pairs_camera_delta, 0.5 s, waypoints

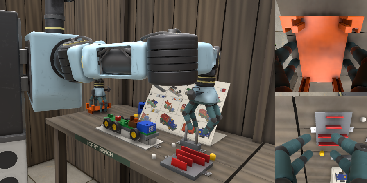R 201 113 709, -5 98 18, -74 -15 65, 34, tips 18 -25 131, 19 25 131, -19 25 131, -19 -25 131. L -249 106 1410, -5 98 18, 70 16 -69, 89, tips 18 53 131, 19 -52 131, -19 -52 131, -19 52 131. Base. Camera 389, 4 -98 -18

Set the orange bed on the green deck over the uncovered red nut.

R: position x=+0 y=+0 z=+0 grip=+1 index index_x=+0 index_y=+0 index_z=+0 middle middle_x=+0 middle_y=+0 middle_z=+0 ring ring_x=+0 ring_y=-1 ring_z=+1 | L: position x=+0 y=-1 z=+0 grip=-33 thumb thumb_x=+0 thumb_y=-29 thumb_z=-2 index index_x=+0 index_y=+44 index_z=-6 middle middle_x=+0 middle_y=+43 middle_z=-6 ring ring_x=+0 ring_y=-43 ring_z=-6 | base forward=+0 left=+0 turn_left=+0.0
